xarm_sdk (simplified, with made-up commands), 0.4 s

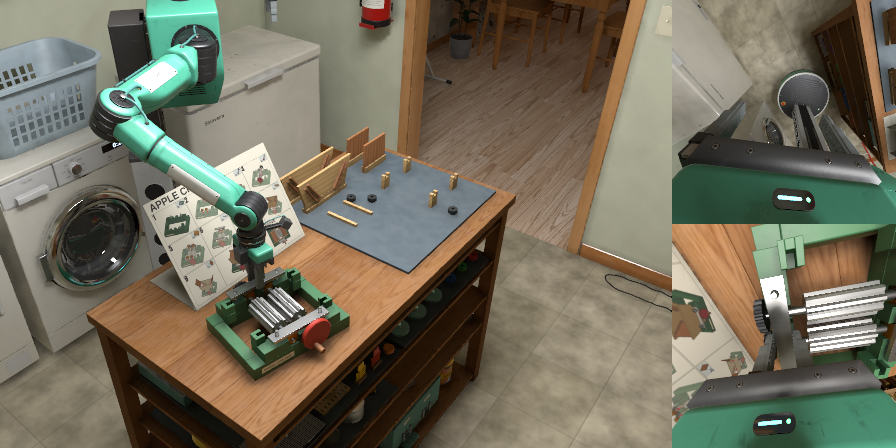R 144 -773 99, 0 0 -100, 45 -89 0, 26. L 352 278 429, -1 0 -100, 0 -100 0, 110. Base. Camera 69 -2018 1138, 18 80 -58, 98 -22 0
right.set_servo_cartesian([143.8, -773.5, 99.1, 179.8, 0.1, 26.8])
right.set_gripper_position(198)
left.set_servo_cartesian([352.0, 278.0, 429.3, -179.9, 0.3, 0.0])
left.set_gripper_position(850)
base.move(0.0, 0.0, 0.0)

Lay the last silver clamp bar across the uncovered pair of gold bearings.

right.set_servo_cartesian([143.8, -773.8, 92.0, 179.8, 0.0, 26.8])
right.set_gripper_position(105)
left.set_servo_cartesian([352.2, 278.2, 429.2, -179.9, 0.3, 0.0])
